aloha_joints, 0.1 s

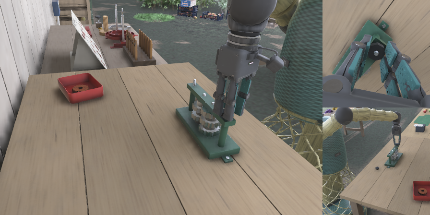R joints 125 -16 72 80 -51 -73 138, 549 416 134, 0 0 -100, 80 61 0, 27. Torso joints 521. Base. Camera 742 909 418, -6 -86 -50, -100 4 4
[2.177, -0.283, 1.263, 1.404, -0.885, -1.266, 2.401, 0.24, 0.521, 0.000, 0.000, 0.000]

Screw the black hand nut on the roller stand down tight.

[2.181, -0.283, 1.262, 1.403, -0.877, -1.262, 2.428, 0.00, 0.521, 0.000, 0.000, 0.000]
